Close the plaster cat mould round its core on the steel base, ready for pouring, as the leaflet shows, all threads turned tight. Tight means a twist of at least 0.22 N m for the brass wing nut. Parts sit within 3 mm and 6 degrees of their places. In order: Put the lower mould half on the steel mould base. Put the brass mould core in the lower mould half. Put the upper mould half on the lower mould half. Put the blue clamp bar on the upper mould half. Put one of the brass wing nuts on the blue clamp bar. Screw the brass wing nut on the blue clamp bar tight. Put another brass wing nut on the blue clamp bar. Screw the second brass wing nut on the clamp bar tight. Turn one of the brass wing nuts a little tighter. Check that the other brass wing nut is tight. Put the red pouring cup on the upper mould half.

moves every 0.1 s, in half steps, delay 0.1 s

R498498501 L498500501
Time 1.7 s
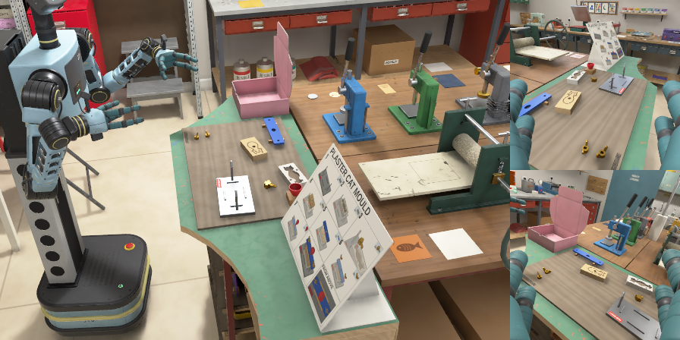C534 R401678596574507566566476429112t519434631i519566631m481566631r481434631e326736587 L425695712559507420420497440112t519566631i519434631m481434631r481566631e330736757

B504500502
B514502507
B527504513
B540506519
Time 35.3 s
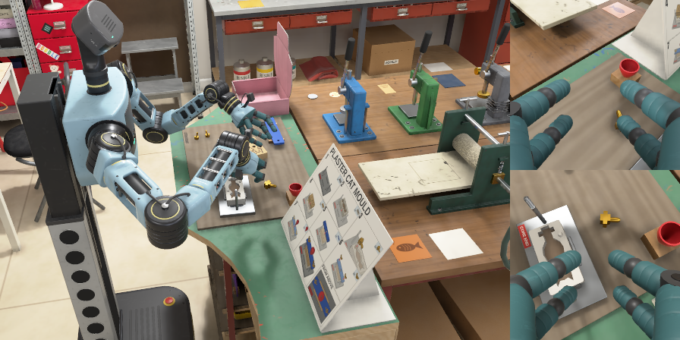C534 R492719572519580557595501467022t519481631i519519630m481524631r481475631e445682474 L505718620571554455449497414042t519529631i519471631m481471631r481529631e407732667

R584494375496580501500t500499500i500501500m500499500r500502500 L509588414528470548500e596446470
R582496376496578501500i500509503m500503502r500497502 L497574429523474540500e580448479
R574498389496572501500t500491504i500513505m500508504 L492548457516482528500e554462487
R562498407497560502500r500496502
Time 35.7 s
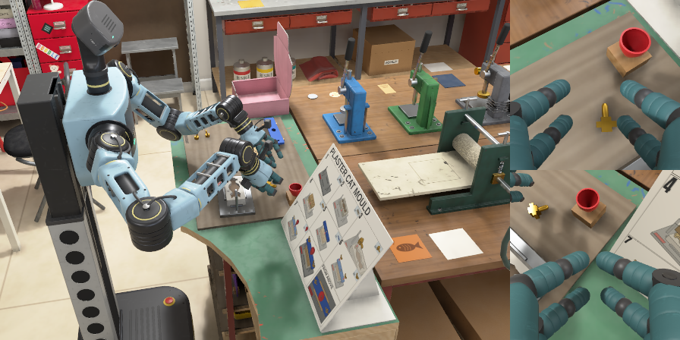C534 R507717552540581543573501431011t519485629i519512628m481515629r481485629e437678469 L508733606559577476463499407042t519529631i519471631m481471631r481529631e422725661

R540498438497542499500
L497502499499500503500
R507498488
hold
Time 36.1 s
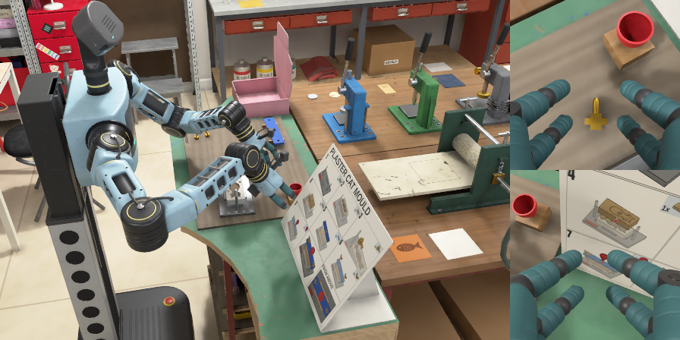C534 R515717540549582530552501415020t519482631i519518631m481518631r481482631e436677468 L508736603554582482467501406042t519529631i519471631m481471631r481529631e426722660

hold
R498500501500500500500
L498500501
L498510501
L497522499e500496510
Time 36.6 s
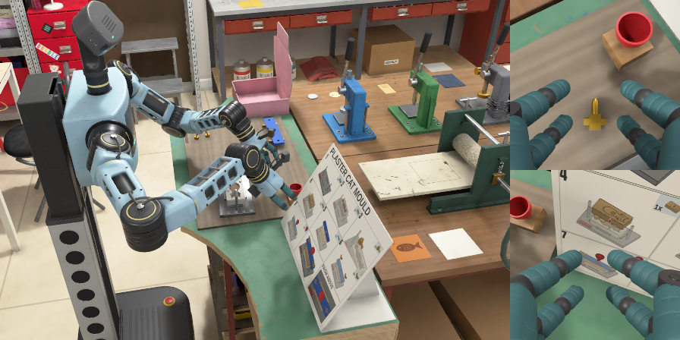C534 R515717539549582529551500414021t519482631i519518631m481518631r481481631e436677468 L508736603554582481467500406042t519529631i519471631m481471631r481529631e426722660

L497538499e499494520
L497548499500502500500e499492527
L498550501e498492526
L498542504e498494521
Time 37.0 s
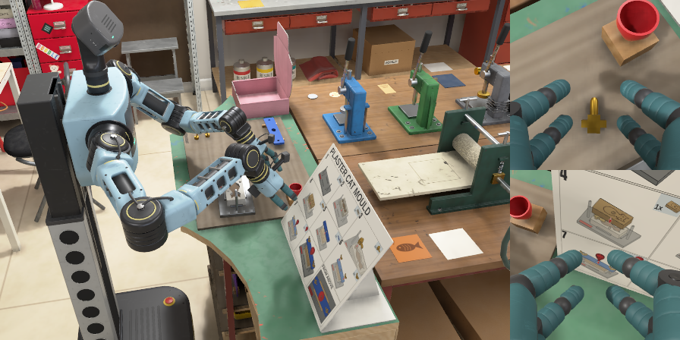C534 R515717539549582529551500414021t519482631i519518631m481518631r481481631e436677468 L508742602554582481467500406042t519529631i519471631m481471631r481529631e425722662

L497528502e499496513
hold
hold
Lt500494500i500507500m500507500r500493500
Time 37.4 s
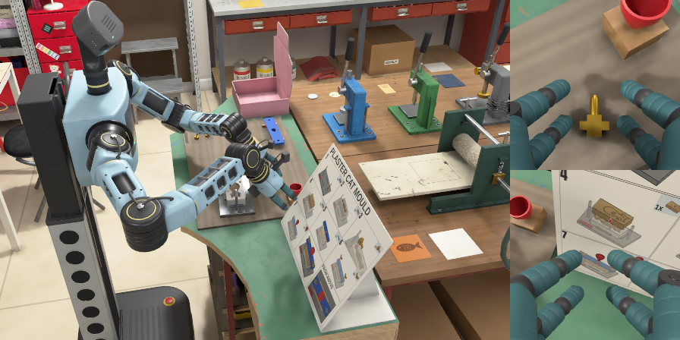C534 R515717539549582530551500414021t519482631i519518631m481518631r481481631e436677468 L508747602554582481466500406042t519529631i519471631m481471631r481529631e425721665

Lt500495500i500504500m500504500r500496500
Lt500492498i500513497m500513497r500487497
Lt500495500i500505500m500505500r500495500
Lt500496500i500505500m500505500r500495500
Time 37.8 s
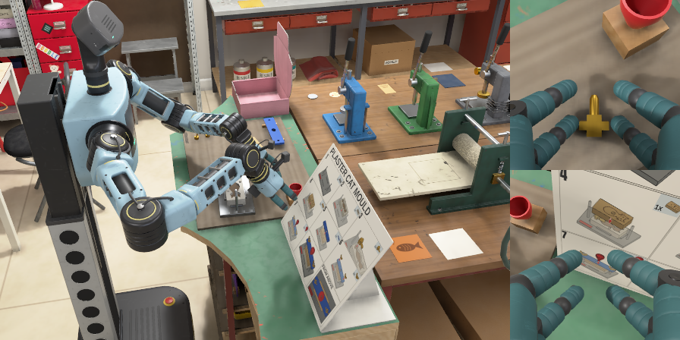C534 R515717539549582529551500414021t519482631i519518631m481518631r481481631e436678468 L508747602554582481466500406027t519522630i519479630m481479631r481521630e425721665

Lt500497501i500503501m500498501r500502501
Lt500497499i500506498m500506498r500494498
Lt500488495i500520491m500522491r500478491
Lt500480491i500530484m500534483r500466483
Lm500533483r500467483
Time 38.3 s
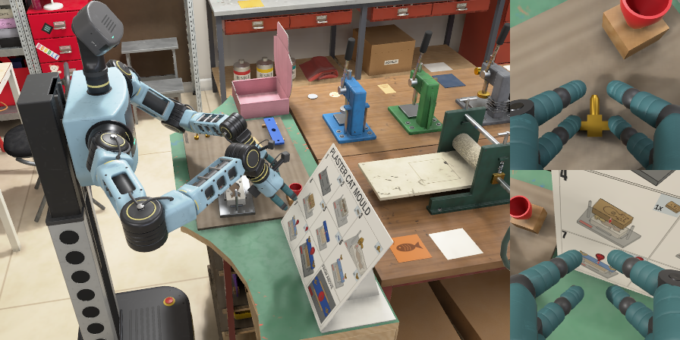C534 R515717539549582529551500414021t519482631i519518631m481518631r481481631e436678468 L508747602554582481466500406011t519515629i519488629m481480631r481519631e425721665

L498496501t500493497i500511494m500529486r500471486
L498486501t500499499i500502499m500521491r500479491
L498472501t500506502i500492503m500511496r500489496
L498454501t500511503i500485505m500503499r500497499
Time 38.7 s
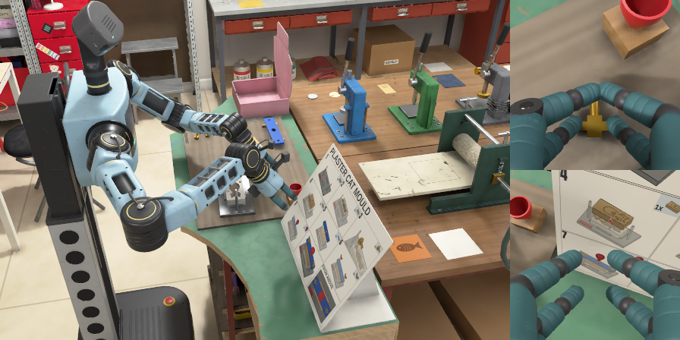C534 R515717539549582530551500414021t519482631i519518631m481518631r481481631e436678468 L508747602554582481466500406000t519509627i519498625m481481631r481519631e425721665

L497442502t500509503m500504499
L497452502t500500501i500499500m500512496r500489496
Lt500489496i500515493m500523491r500477491
L498486501t500480490i500528484m500535481r500466481
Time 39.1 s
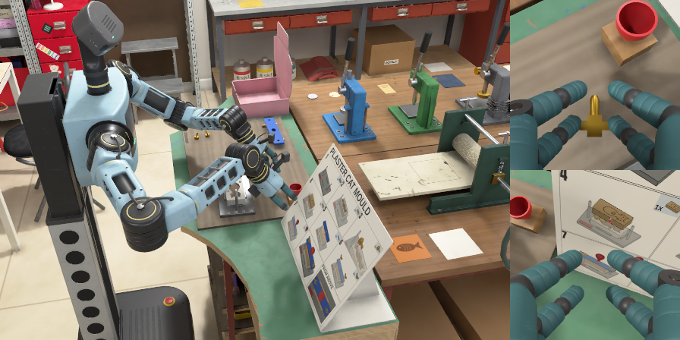C534 R515717539549582530551500414021t519482631i519518631m481518631r481481631e436678468 L508740603554582481466500406016t519518630i519486629m481480631r481520631e427719665

Lt500483491m500535480r500465480
Lt500493497i500510494m500530485r500470485
Lt500500501i500501500m500522491r500479491
L495494496499502498500t500506503i500492504m500512496r500488496
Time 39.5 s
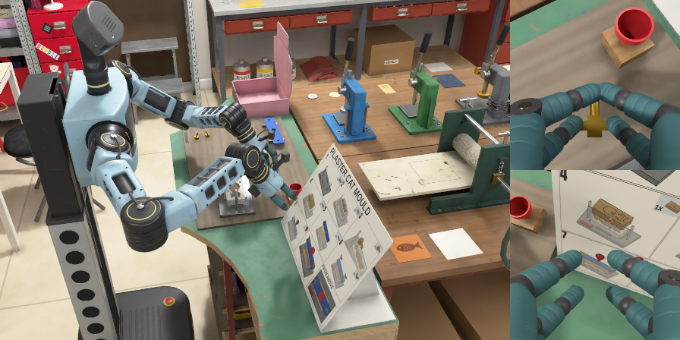C534 R515717539549582529551500414021t519482631i519518631m481518631r481481631e436678468 L508738603554582481466500406000t519509626i519498624m481481630r481519630e428718665

L485476471498514497500t500511504i500485506m500503499r500497499
L472456444497530495500i500484506m500502500r500499500
L456444428493548493500t500505502i500489504r500498500
L443446428490562490500i500495502m500504500r500497501e499496506
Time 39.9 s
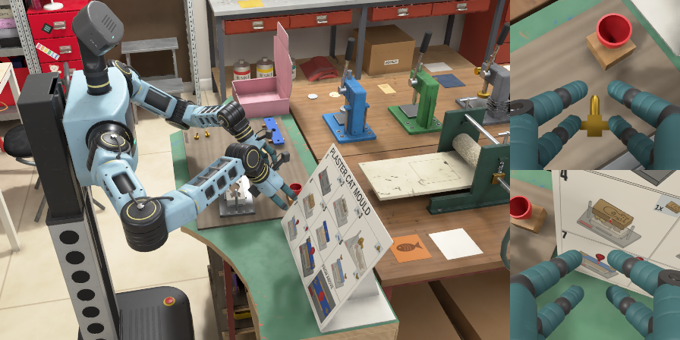C534 R515717540549582529551500414021t519482631i519518631m481518631r481481631e436678468 L506734597553581475458500409019t519519630i519484630m481479631r481521631e429718665

L433460452488572489500r500496501e482504527
L426478478486576490500m500505500r500495500e468508546
L423490512484578491500t500499500r500494499e456508564
L422498534484580494500i500501500m500506499e449504574
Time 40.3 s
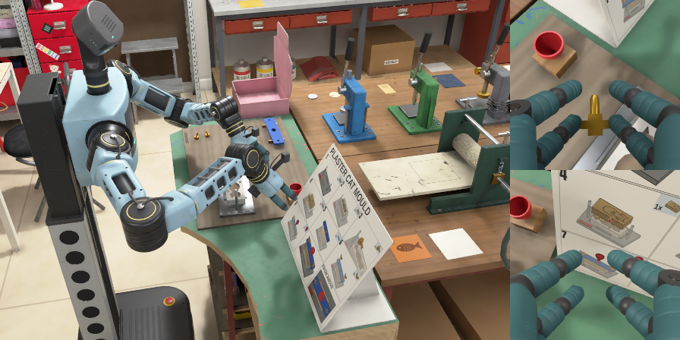C534 R515717539549582530551500414021t519482631i519518631m481518631r481481631e436677468 L496729589544576453428498430022t519519631i519481631m481480632r481521633e427718668

L421506552482580495500t500499500r500493498e443502573
L423516558482578498500t500499500m500507498
L431528555483570500500r500493497
L442538547486558500500m500507497r500492497
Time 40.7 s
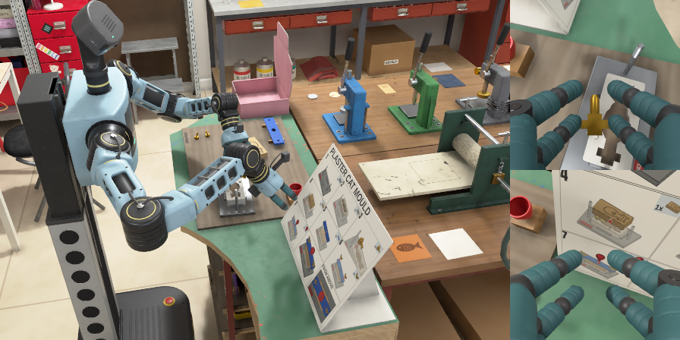C534 R515717540549582530551500414021t519482631i519518631m481518631r481481631e436677468 L482730597519570431405496470020t519518631i519482631m481480632r481520632e417718681

R498498501 L459532533490540500500m500508497
Lr500492497
Lm500509497
Lr500491497
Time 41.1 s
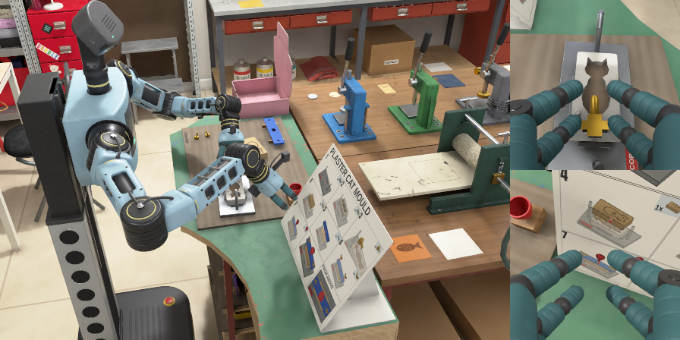C534 R515717540549582529551500414021t519482631i519518631m481518631r481481631e436677468 L477734600507567426401495487019t519518631i519482631m481480632r481520632e413719684

Lm500510497
Lr500490497
L497500502498500501500
L497500502496500501500m500511496
L498502504491500501500r500489496
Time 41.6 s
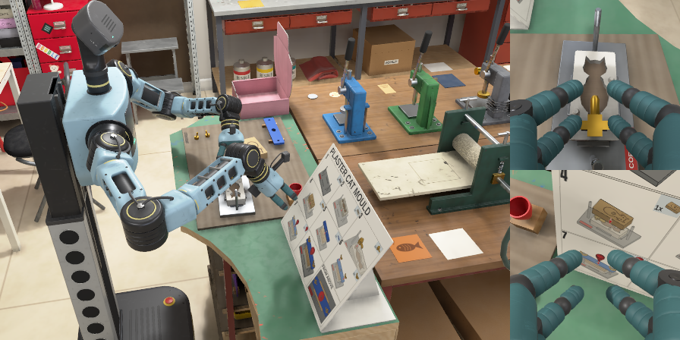C534 R515717540549582529551500414021t519482631i519518631m481518631r481481631e436677468 L477735600506567426401495487019t519518631i519482631m481480632r481520631e413719684

L498502504489500502500
L498502504487502502500m500511496r500488496
L498504504m500512496
L497506502r500488496
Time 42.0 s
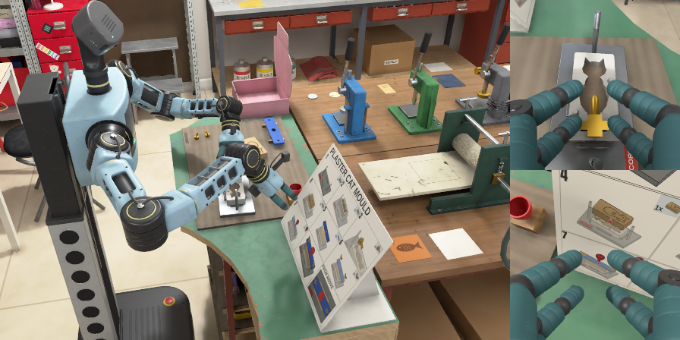C534 R515717540549582529551500414021t519482631i519518631m481518631r481481631e436677468 L477735601505562422401493488019t519518631i519482631m481480631r481520631e412720684

L497508502r500487496
L497508502m500513496
L498508501
L498506501r500486496
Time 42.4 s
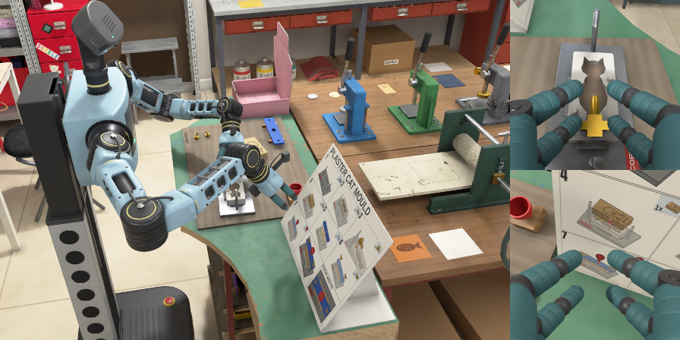C534 R515717540549582529551500414021t519482631i519518631m481518631r481481631e436677468 L477736601505561421401493489019t519518631i519482631m481480631r481520631e411720684

L499504503m500514495
L499502506
L499502506502500499500m500515495
L498502504505500497500r500485495
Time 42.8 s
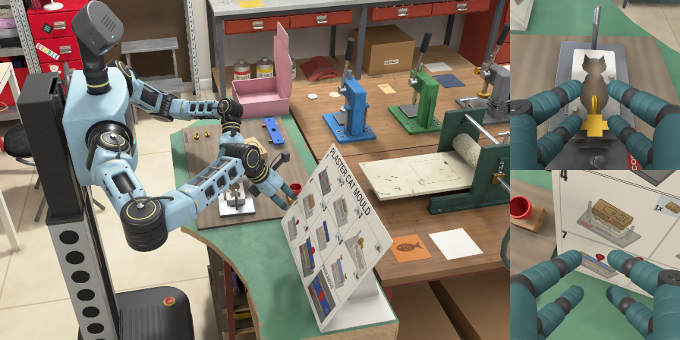C534 R515717540549582529551500414021t519482631i519518631m481518631r481481631e436677468 L477737601505561421401493489019t519518631i519482631m481480631r481520632e410721683

L497504499513500494500
L494504495519500492500m500516495
L494504492527500494500r500484494
L495502489533500495500
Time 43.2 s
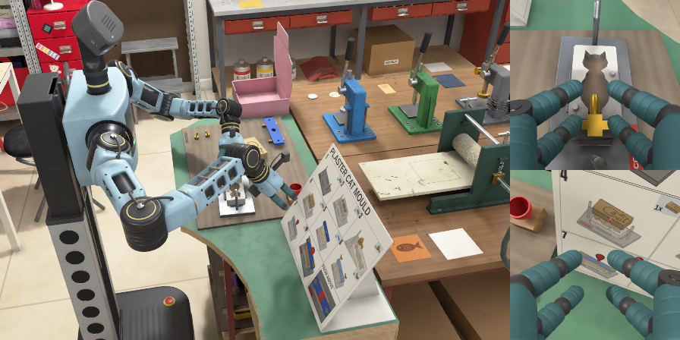C534 R515717540549582529551500414021t519482631i519518631m481518631r481481631e436677468 L477738601506566425401496488019t519518631i519482631m481481631r481520632e411720684

Lm500516494
L497498495516500499500m500517494r500483494
hold
hold
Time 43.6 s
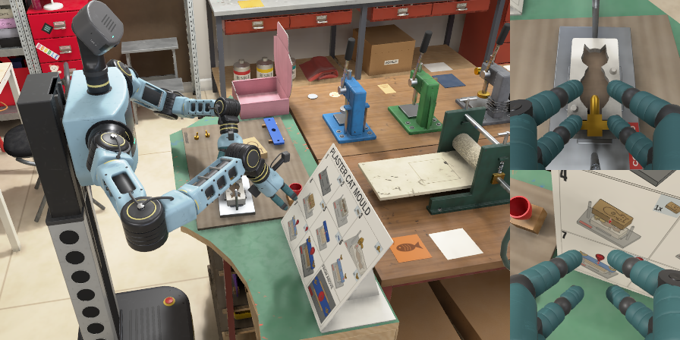C534 R515717540549582529551500414021t519482631i519518631m481518631r481481631e436677468 L476739600507575434401499488019t519518631i519482631m481480632r481519631e415718683

L498498501
Lm500518493r500482493
Lt500506500i500494500m500512494r500489494
Lt500509500i500491500m500508495r500493495
Lt500508500m500506495r500494496
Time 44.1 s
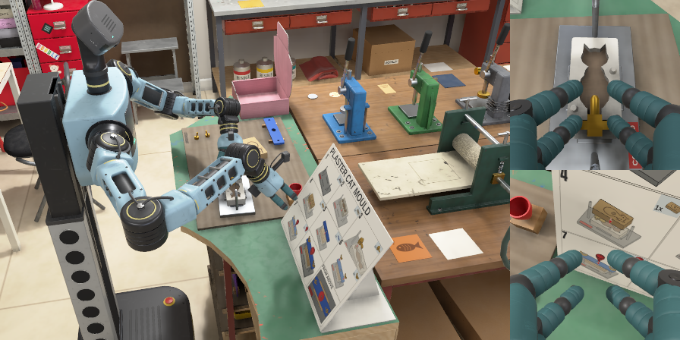C534 R515717540549582529551500414021t519482631i519518631m481518631r481481631e436677468 L476738600507575435401499488022t519519631i519481631m481481631r481519631e416718683

Lm500505496r500495497
Lm500504498r500496498
Lm500502499r500497499
Lm500501499r500498499
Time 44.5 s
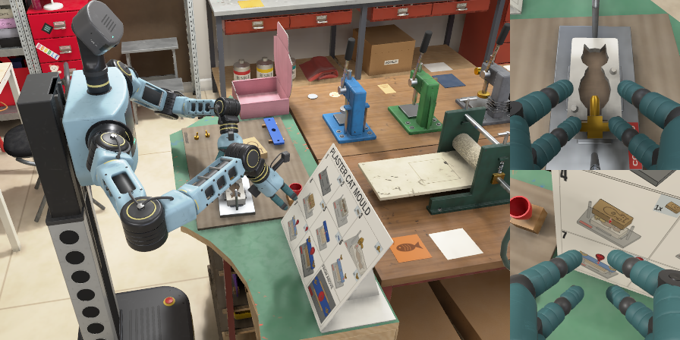C534 R515717540549582529551500414021t519482631i519518631m481518631r481481631e436677468 L477738599507575435401499488037t519527631i519473631m481480629r481520629e416718683

L498496501m500501500r500499500
L498494501m500499500r500501500
Lm500498501r500502501
Lm500497501r500503501
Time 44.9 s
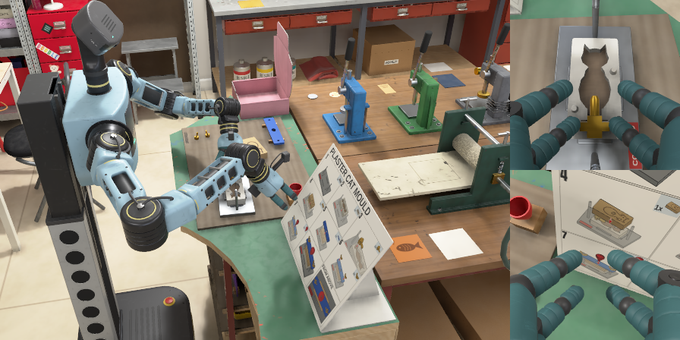C534 R515717540549582529551500414021t519482631i519518631m481518631r481481631e436677468 L477738599507575435401499488038t519527631i519473631m481479629r481521629e416718683

Lm500495502r500505501
Lr500505501
Lm500497501
hold
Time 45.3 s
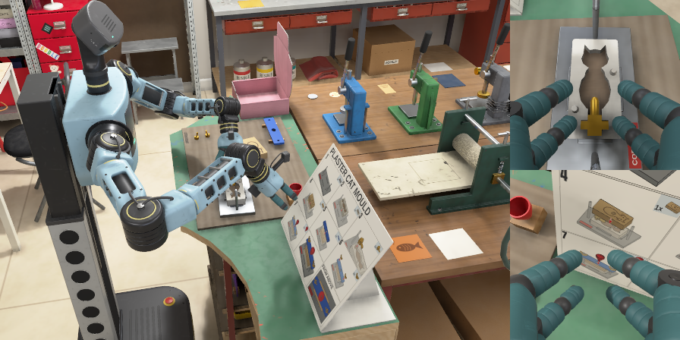C534 R515717540549582529551500414021t519482631i519518631m481518631r481481631e436677468 L477738599507575435401499488038t519527631i519473631m481475631r481525630e416718683

L496494501t500506500i500494500m500493500r500507500
L496474501t500518500i500482500m500482500r500518500
L497448502t500516500
L501424512
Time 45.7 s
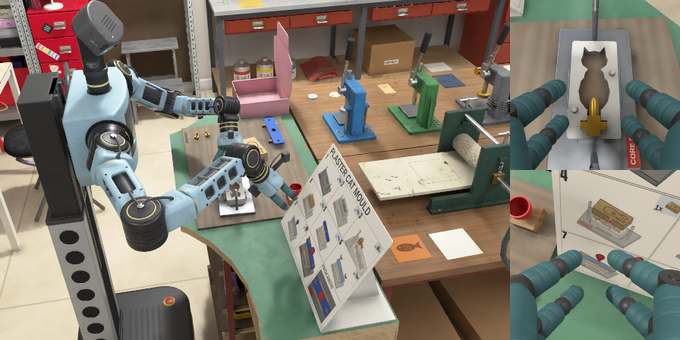C534 R515717540549582529551500414021t519482631i519518631m481518631r481481631e436677468 L476735599507575435401499488065t519541631i519460631m481461631r481539631e417717683

L507410524502498499500r500505500
L516422555503492501500e512470521
L526442587504486499500e495472532
L535466619506482501500
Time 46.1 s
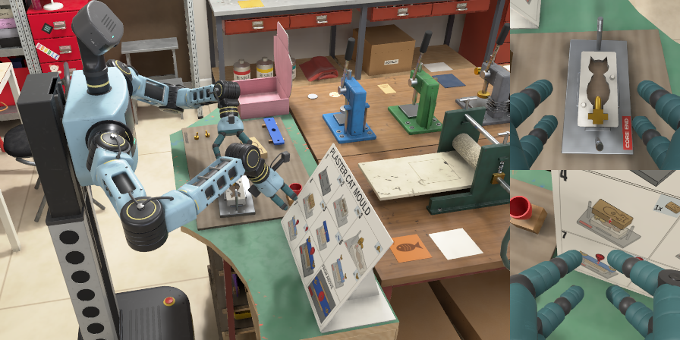C534 R515717539549582530551500414021t519482631i519518631m481518631r481481631e436677468 L478724604509576436401500486072t519544631i519456631m481456631r481544631e419713684

L540484640507480503500
L544500652508478502500
L546516655508476502500
L546540655508476502500
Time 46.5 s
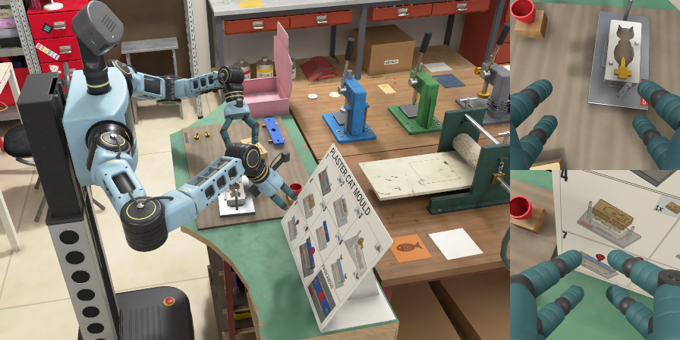C534 R515717540549582530551500414021t519482631i519518631m481518631r481481631e436677468 L485722628516578440404499474072t519544631i519456631m481456631r481544631e414708694

L546564652508476502500
L541576637508478502500
L531576617508482502500
L521556580
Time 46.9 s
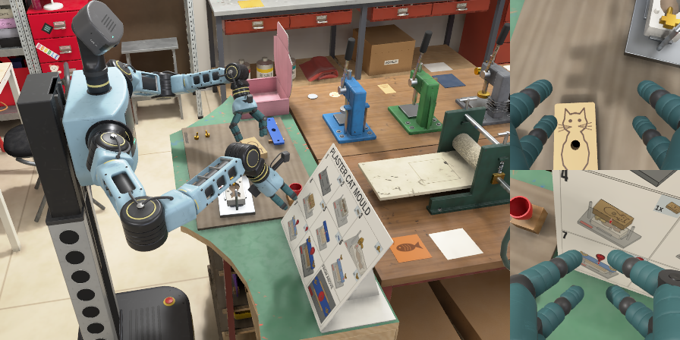C534 R515717540549582529551500414021t519482631i519518631m481518631r481481631e436677468 L492730648521580444407499464072t519544631i519456631m481456631r481544631e409706697

L511532544506492501500
hold
hold
hold
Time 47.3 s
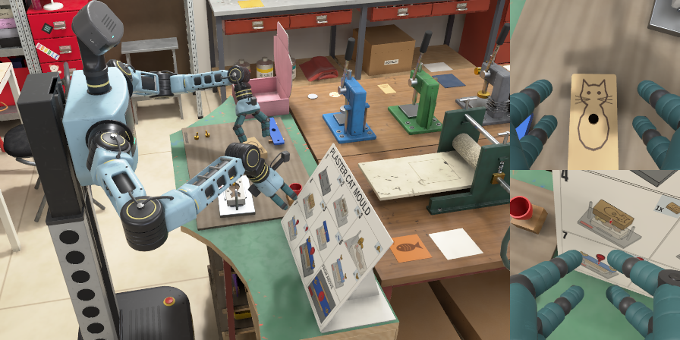C534 R515717540549582529551500414021t519482631i519518631m481518631r481481631e436677468 L494736655523582447409499460072t519544631i519456631m481456631r481544631e407706698

hold
L498510501
L498522501
L498538501
L498550501
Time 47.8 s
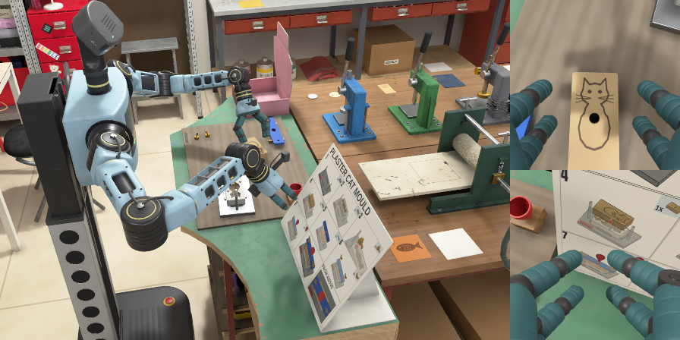C534 R515717540549582529551500414021t519482631i519518631m481518631r481481631e436677468 L494737656523582448409499459072t519544631i519456631m481456631r481544631e407706698

L498550501
L498544501
L497528499
hold
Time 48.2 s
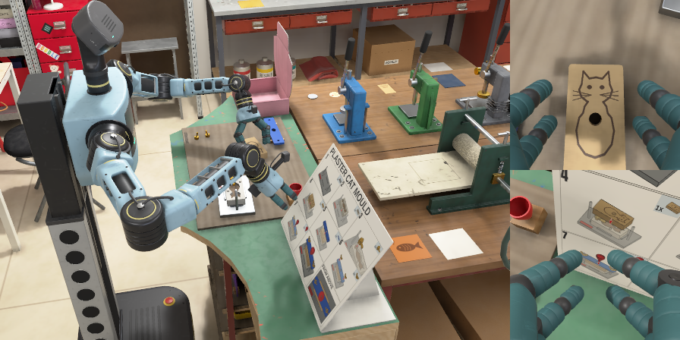C534 R515717540549582529551500414021t519482631i519518631m481518631r481481631e436677468 L494745656523582447409499459072t519544631i519456631m481456631r481544631e406708697

hold
Lt500494500i500506500m500506500r500494500
Lt500488500i500512500m500512500r500488500
Lt500488500i500512500m500512500r500488500
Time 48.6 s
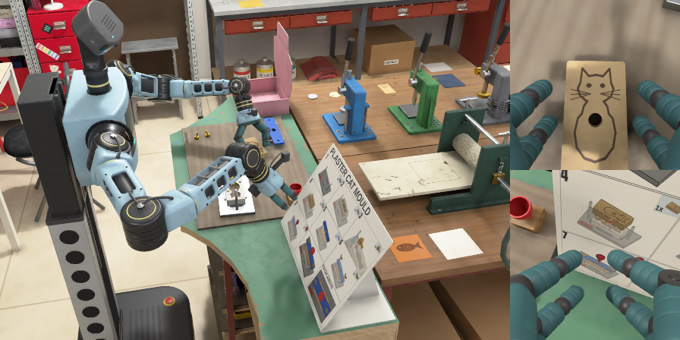C534 R515717540549582529551500414021t519482631i519518631m481518631r481481631e436677468 L494746656523582448409499459070t519543631i519456631m481457631r481543631e406709697

Lt500497500i500506500m500505500r500495500
Lt500490498i500518497m500518497r500482497
Lt500481495i500530491m500532491r500468491
Lt500477493i500533487m500538486r500461486
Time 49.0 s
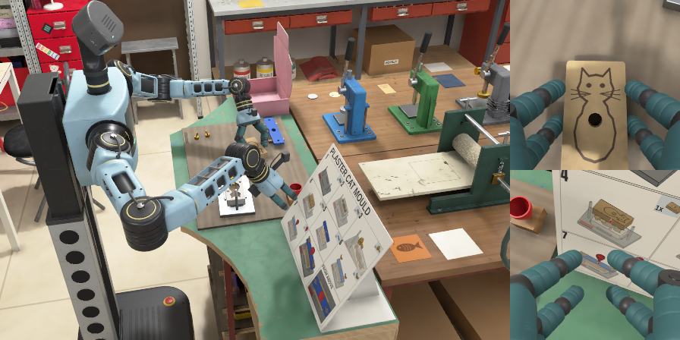C534 R515717540549582529551500414021t519482631i519518631m481518631r481481631e436677468 L494747656523582448409499459038t519528630i519474630m481466631r481535631e406709697

Lt500507502i500490503m500504500r500496500
Li500478507m500504500r500495500
Lm500505500r500494500
Lt500505501m500507500r500493500
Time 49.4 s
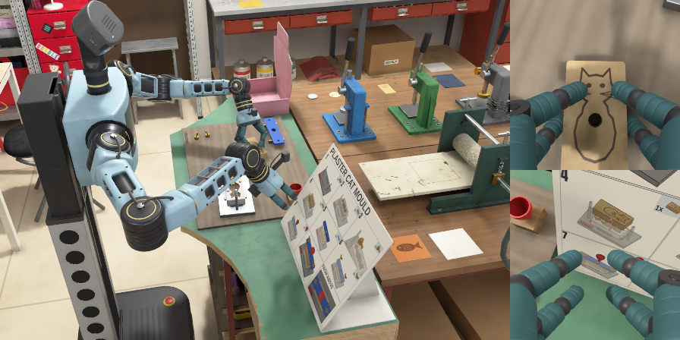C534 R515717540549582529551500414021t519482631i519518631m481518631r481481631e436677468 L494746656523582448409499459029t519526630i519480629m481465631r481535631e406709697

Lr500492499
L498498501m500509499r500491499
L498488501r500490499
L500474500m500510499r500489499
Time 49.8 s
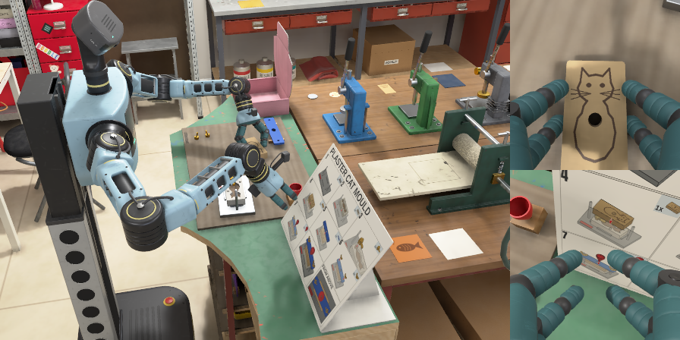C534 R515717540549582529551500414021t519482631i519518631m481518631r481481631e436677468 L494746656523582448409499459045t519531631i519470631m481465632r481535632e406709697

L499454498m500511499r500488499e507494500
L497442499m500512498r500488498
L497450499m500513498r500487498
L497468499m500514498r500486498
